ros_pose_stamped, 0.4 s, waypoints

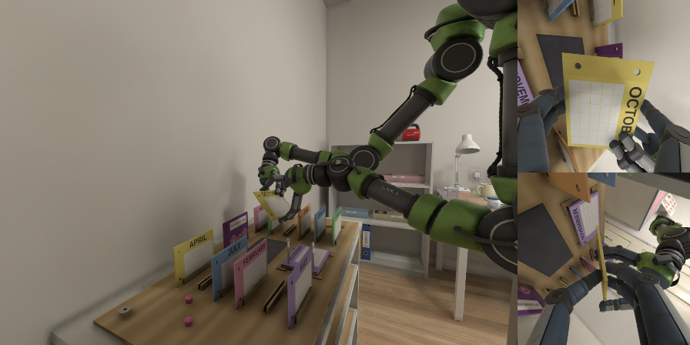R 577 -8 188, -59 66 -47, -67 -8 73, 0, tips 0 -8 145, 12 7 146, -12 7 147. L 558 61 172, 73 -1 -69, 68 -17 72, 100, tips 0 59 146, 12 -58 147, -12 -58 147. Base. Camera 242 731 357, 48 -87 -11, -88 -48 -3
right_pose: {position: {x: 0.5773, y: -0.0075, z: 0.1876}, orientation: {x: 0.525, y: -0.677, z: -0.515, w: 0.035}}
right_gripper: {position: 0.0000}
right_thumb: {thumb_x: 0.0000, thumb_y: -0.0084, thumb_z: 0.1448}
right_index: {index_x: 0.0115, index_y: 0.0074, index_z: 0.1462}
right_middle: {middle_x: -0.0115, middle_y: 0.0068, middle_z: 0.1469}
left_pose: {position: {x: 0.5578, y: 0.0607, z: 0.1721}, orientation: {x: 0.704, y: 0.590, z: 0.299, w: 0.259}}
left_gripper: {position: 0.0996}
left_thumb: {thumb_x: 0.0000, thumb_y: 0.0588, thumb_z: 0.1457}
left_index: {index_x: 0.0115, index_y: -0.0578, index_z: 0.1470}
left_middle: {middle_x: -0.0115, middle_y: -0.0580, middle_z: 0.1467}
base: {forward: 0.0000, left: 0.0000, turn_left: 0.000}

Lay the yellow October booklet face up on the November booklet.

right_pose: {position: {x: 0.5851, y: -0.0162, z: 0.1936}, orientation: {x: 0.536, y: -0.683, z: -0.495, w: 0.033}}
right_gripper: {position: 0.0052}
right_thumb: {thumb_x: 0.0000, thumb_y: -0.0126, thumb_z: 0.1451}
right_index: {index_x: 0.0115, index_y: 0.0113, index_z: 0.1465}
right_middle: {middle_x: -0.0115, middle_y: 0.0109, middle_z: 0.1472}
left_pose: {position: {x: 0.5577, y: 0.0607, z: 0.1722}, orientation: {x: 0.704, y: 0.590, z: 0.299, w: 0.259}}
left_gripper: {position: 0.0839}
left_thumb: {thumb_x: 0.0000, thumb_y: 0.0398, thumb_z: 0.1467}
left_index: {index_x: 0.0115, index_y: -0.0418, index_z: 0.1480}
left_middle: {middle_x: -0.0115, middle_y: -0.0410, middle_z: 0.1477}
